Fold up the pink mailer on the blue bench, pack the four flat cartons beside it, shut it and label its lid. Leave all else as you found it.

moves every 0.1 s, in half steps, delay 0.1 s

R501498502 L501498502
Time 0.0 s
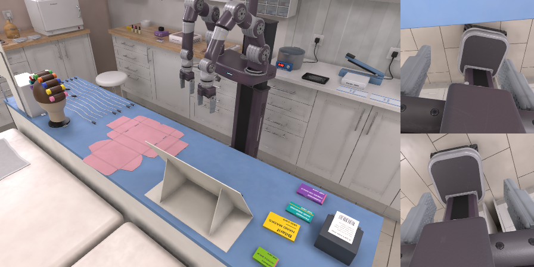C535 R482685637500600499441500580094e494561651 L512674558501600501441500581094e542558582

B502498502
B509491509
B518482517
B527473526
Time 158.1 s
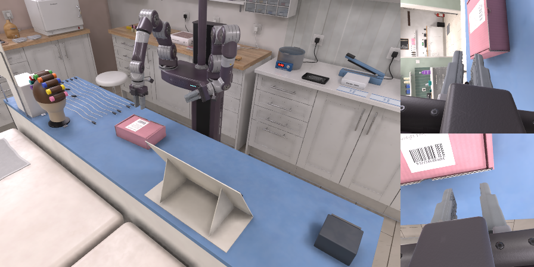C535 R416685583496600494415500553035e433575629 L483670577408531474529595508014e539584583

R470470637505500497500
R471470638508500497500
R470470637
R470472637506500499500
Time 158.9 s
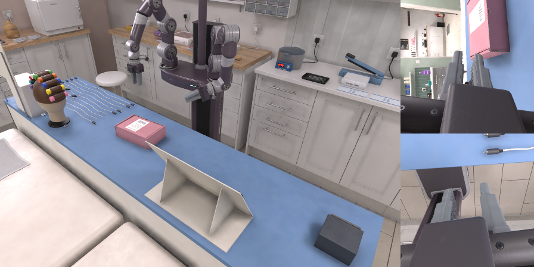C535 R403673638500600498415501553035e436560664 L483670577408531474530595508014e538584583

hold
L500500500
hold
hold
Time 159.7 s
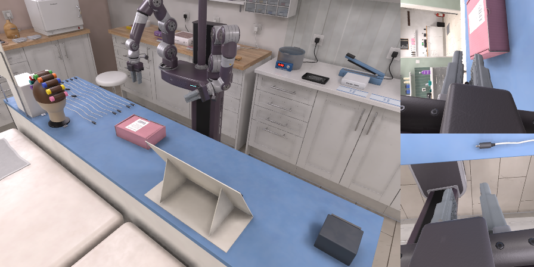C535 R403674639500600500415500553035e435560664 L482670577408531474530595508014e538584583

hold
hold
hold
hold
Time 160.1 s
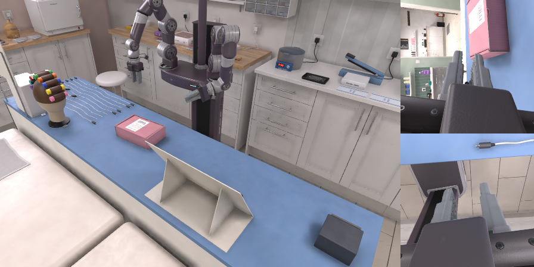C535 R403674639500600500415500553035e435560664 L482670577408531474530595508014e538584583

hold
hold
hold
hold
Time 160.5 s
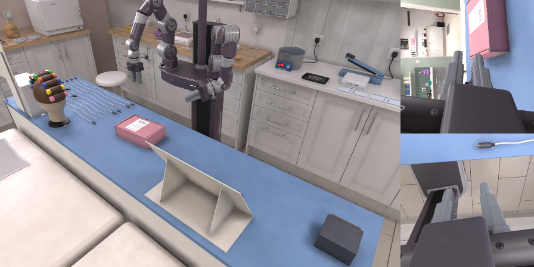C535 R403674639500600500415500553035e435560664 L482670577408531474530595508014e538584583

done
